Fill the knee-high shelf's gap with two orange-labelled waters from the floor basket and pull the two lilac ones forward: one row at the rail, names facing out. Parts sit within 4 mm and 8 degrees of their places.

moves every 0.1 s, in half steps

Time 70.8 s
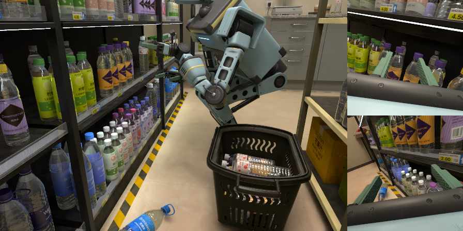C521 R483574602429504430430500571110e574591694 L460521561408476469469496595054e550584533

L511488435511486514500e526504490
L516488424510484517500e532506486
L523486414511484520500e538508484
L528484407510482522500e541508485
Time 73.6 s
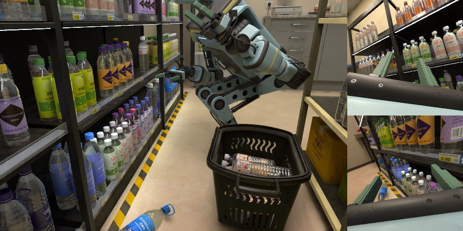C521 R483574602429504430430500571110e574591695 L515488478420442488459539583054e626553506

L509608480524494469500e547504547
L513616486527494473500e547508551
L516602494524494476500e540506548
L518588495520494478500
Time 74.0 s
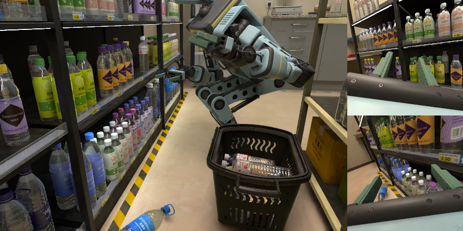C521 R483574602429504430430500571110e574591695 L519513475410465474463531588054e636554516

L519570497518494484500
L516558498515494487500
L513544499511496490500
L509528500508498492500
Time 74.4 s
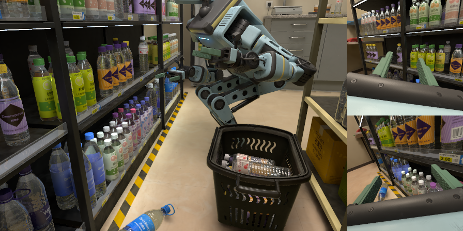C521 R483574602429504430430500571110e574591694 L522524475408476468462525589054e641553523

L504514500
hold
hold
hold
R500494500e502494501 L500492500e499498502
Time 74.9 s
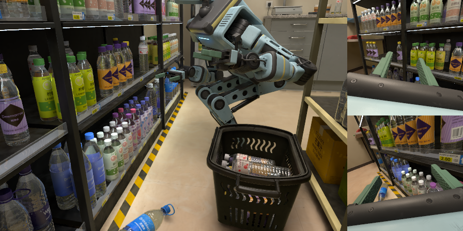C521 R483574602429504430430500571110e574591694 L522525475408478467462524589054e642553523

R500478500e503480499 L502478501e500486500
R502460501499500502500e503466497 L504462502e501472498
R502448501e502460496 L502450501e501466494
R500446500e500460496 L500446500e500462491
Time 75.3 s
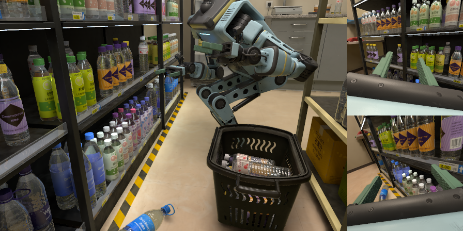C521 R483566602429503430430499571110e574585694 L523518475408477467462525589054e642548523

R498454499e500458496 L500454500e501460492
R498460499e501458498 L500460500e502462495
R500464500e503456499 L498464499e500464496
R500474500e505456502 L498474499e500468500
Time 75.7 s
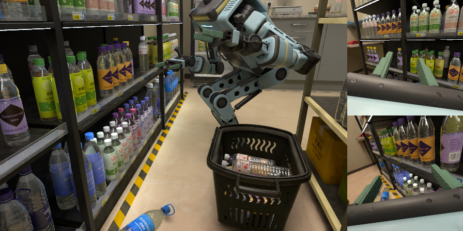C521 R483557602429503430430499571110e574576693 L522508475408477467462525589054e642539521

R500494500501500498500e505472502 L498492499e499482502
Le499494502
hold
L500498500
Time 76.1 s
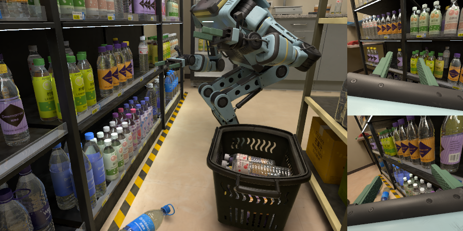C521 R483556602429503430430500571110e575572694 L522507475408478467462525589054e642537522

hold
B500499499
B499497493
B497494482
B495490469
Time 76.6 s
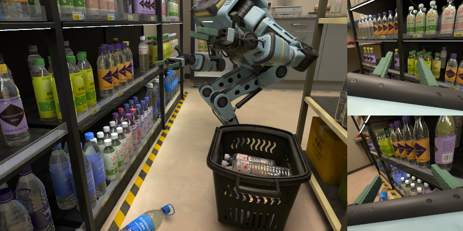C521 R482556608426503432432500574110e577572695 L517507479407478471465524591054e640537522

B493485456
B492481446
B490478437
B489477430
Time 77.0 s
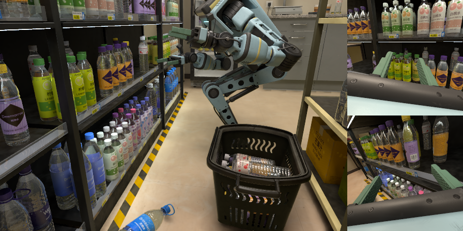C521 R482556638416503446446500584110e589572707 L494507505403478487481524595054e624537525

B488476426
R500500500 B487475425
B487475425
B488476428
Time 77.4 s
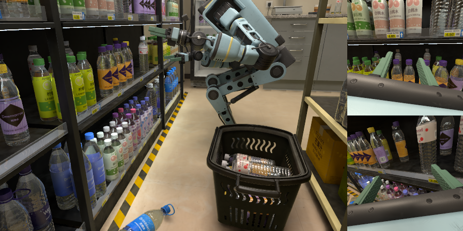C521 R488556672407503464464500593110e609572719 L474507539403477506500525597054e602537534

B490477433
B491480440
B492483449
B494487460
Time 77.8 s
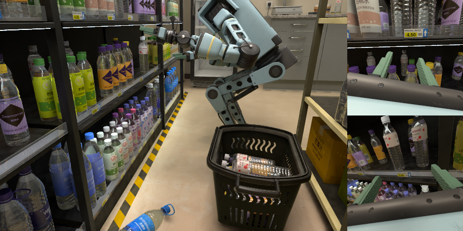C521 R501556704402503483483500599110e627572726 L460507576406477525520525595054e587537546

B496491473
B498495485
hold
hold
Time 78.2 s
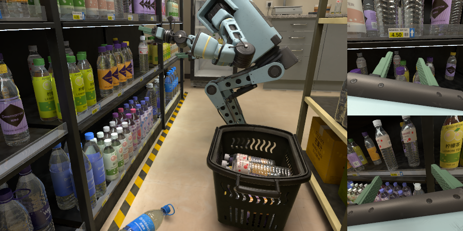C521 R504556709401503487487500599110e633572727 L459507584407478529523525594054e583537549

hold
hold
hold
R498506490500496498500 L501506506501502498500
R493514477501492498500 L503516512504504493500
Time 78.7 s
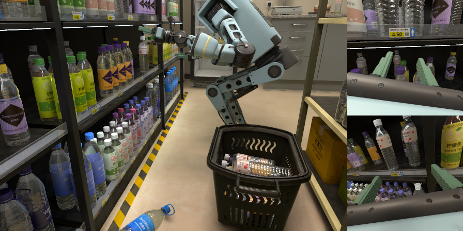C521 R504556708401504486486500599110e632572727 L459507584407478529524524594054e583537549

R488528458503484495500 L505528521509508486500
R483540438502476491500 L507540531512512481500
R477552421504470489500 L509550539513514476500
R475558411504466489500 L506554544515514476500
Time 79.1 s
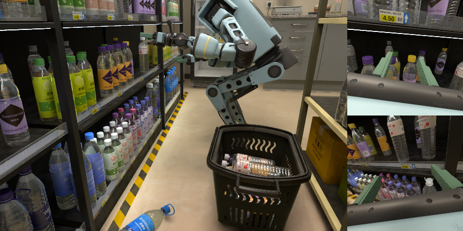C521 R500564696405510470470499595110e624574734 L460515590407488535534512593054e584534547

R477554419504466489500 L494546543513514478500
R482546430504472491500 L478532538510510483500
R488534449503480493500 L466518531506506490500
R493520469501486496500 L462508521
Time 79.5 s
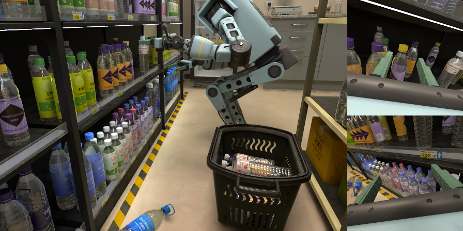C521 R496574681414516452451500587110e611574743 L456523599409496542542500591054e577535546

R497508488 L468502514500502498500
R499502496 L479500507
hold
L498500500
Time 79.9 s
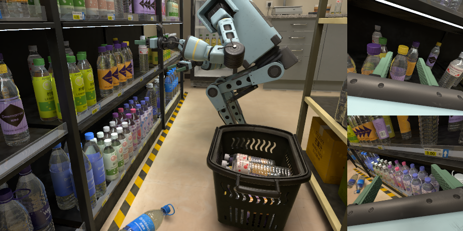C521 R495576679415517450449500586110e609573744 L451523601410497543543500590054e571537547

hold
hold
L495498503
L485500506
L472502511
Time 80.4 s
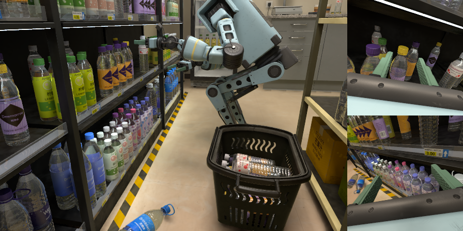C521 R495575679415517450449500586110e609573744 L450523601410497542542500591054e569538547

L461502517
L452502522
L448502525500502500500
L448506525
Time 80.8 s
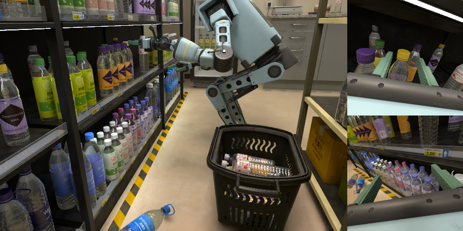C521 R495575679415517450449500586110e609573744 L440524606410497543543500590054e558542550

L450506522
L458506520
L467506516
L478506511
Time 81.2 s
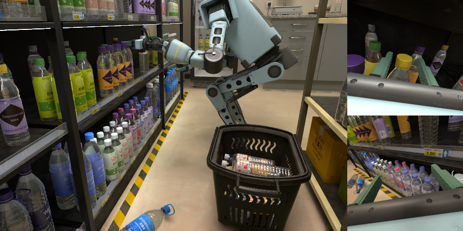C521 R495576679415517450449500586110e609573744 L430525610410496543543500590054e548544554

L487504505
L495500503
hold
L500500500
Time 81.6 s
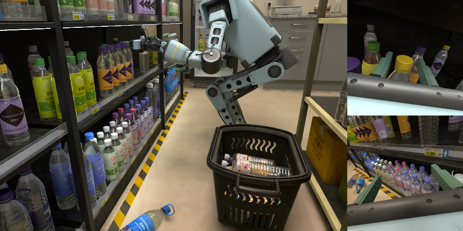C521 R495575679415517450449500586110e609573744 L429525611410497543543500590054e546545554

L500500498500500500460
L500500498500500500460
L500500500500500500460
L500500500500500500461
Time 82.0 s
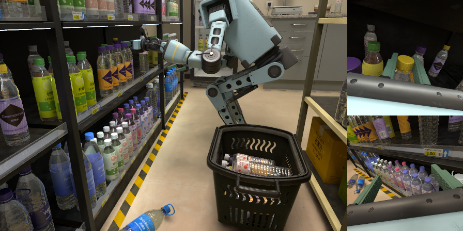C521 R495575679415517450449500586110e609573744 L429525611410497543543500590032e546545554

hold
hold
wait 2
R502502508 L500498502
R504506518 L500496502
